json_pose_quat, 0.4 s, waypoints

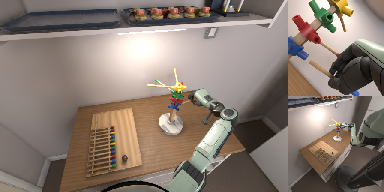R 639 -444 233, 66 -1 -75, 73 25 63, 5, tips 19 41 149, 30 66 150, 8 65 150, -13 52 67. Base. Head -11 43. Camera 111 -16 821, 72 -14 -68, -19 -98 0
{"arm": {"position": [0.639, -0.444, 0.233], "rotation": [0.279, 0.574, 0.740, 0.213], "gripper": 0.005, "thumb": [0.019, 0.041, 0.149], "index": [0.030, 0.066, 0.150], "middle": [0.008, 0.065, 0.150], "ring": [-0.013, 0.052, 0.067]}, "base": [0.000, 0.000, 0.000], "head": [-0.191, 0.752]}

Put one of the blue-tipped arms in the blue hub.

{"arm": {"position": [0.644, -0.436, 0.235], "rotation": [0.279, 0.559, 0.752, 0.210], "gripper": 0.000, "thumb": [0.021, 0.052, 0.145], "index": [0.030, 0.062, 0.149], "middle": [0.007, 0.059, 0.148]}}
